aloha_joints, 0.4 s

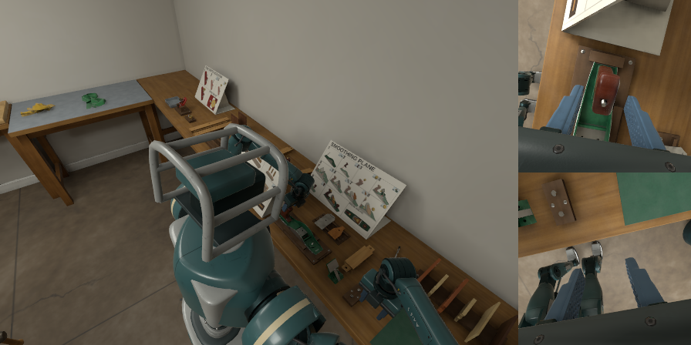R joints 113 68 -115 128 -85 82 -123, 350 -268 1043, -1 0 -100, 0 -100 0, 50. L joints 104 34 -123 102 -92 80 156, 451 228 967, 0 32 -95, 100 1 0, 50. Torso joints 470. Base. Camera -102 -333 1826, 43 63 -65, 83 -56 0
[1.806, 0.601, -2.147, 1.781, -1.609, 1.401, 2.722, 0.46, 1.977, 1.182, -2.009, 2.228, -1.477, 1.434, -2.141, 0.45, 0.470, 0.000, 0.000, 0.000]

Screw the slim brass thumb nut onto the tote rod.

[1.862, 0.593, -2.103, 1.798, -1.549, 1.466, 2.720, 0.46, 1.977, 1.182, -2.009, 2.229, -1.477, 1.434, -2.141, 0.45, 0.470, 0.000, 0.000, 0.000]
